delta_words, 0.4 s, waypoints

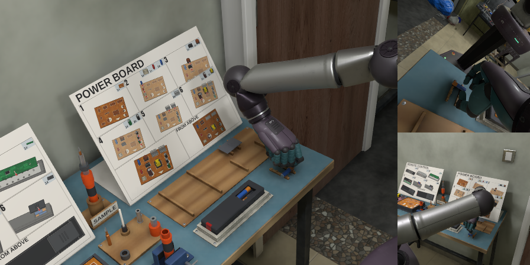R 127 871 994, 0 100 0, 73 0 -69, 7, tips 17 31 106, 18 63 108, 7 43 74, -10 40 66, -21 39 59. Camera 903, -6 60 80, 100 9 0

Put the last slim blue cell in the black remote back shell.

R right 8 down 19 near 8 cw 1t500500500i499500500m500500500r500500500l500500500
